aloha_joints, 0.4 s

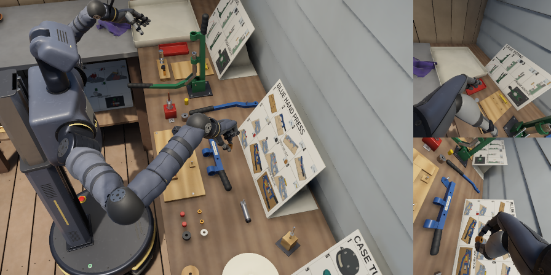R joints 135 67 -122 111 94 -51 -20, 551 -295 201, 37 -26 -89, 57 82 0, 5, tips 15 32 124, 16 59 125, 7 45 63, -10 42 56, -22 41 51. L joints -14 70 59 139 66 -95 111, 412 411 259, 68 -41 -61, -42 -90 13, 96, tips 15 12 123, 21 -106 124, 4 -106 125, -13 -107 122, -28 -104 102. Torso joints 611. Base. Camera 217 -1043 1172, 21 62 -75, 95 -31 1
[-0.239, 1.215, 1.024, 2.423, 1.156, -1.658, 1.931, 1.00, 0.015, 0.012, 0.123, 0.021, -0.106, 0.124, 0.004, -0.106, 0.125, -0.013, -0.107, 0.122, -0.028, -0.104, 0.102, 2.353, 1.165, -2.128, 1.938, 1.649, -0.892, -0.342, 0.05, 0.015, 0.032, 0.124, 0.016, 0.059, 0.125, 0.007, 0.045, 0.063, -0.010, 0.042, 0.056, -0.022, 0.041, 0.051, 0.611, 0.000, 0.000, 0.000]

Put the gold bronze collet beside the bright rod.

[-0.241, 1.213, 1.023, 2.424, 1.153, -1.657, 1.931, 1.00, 0.015, 0.012, 0.123, 0.021, -0.106, 0.124, 0.004, -0.106, 0.125, -0.013, -0.107, 0.122, -0.028, -0.104, 0.102, 2.343, 1.232, -2.160, 1.708, 1.663, -0.919, -0.483, 0.00, 0.016, 0.042, 0.121, 0.018, 0.050, 0.122, 0.007, 0.045, 0.063, -0.010, 0.042, 0.056, -0.021, 0.041, 0.052, 0.612, 0.000, 0.000, 0.000]
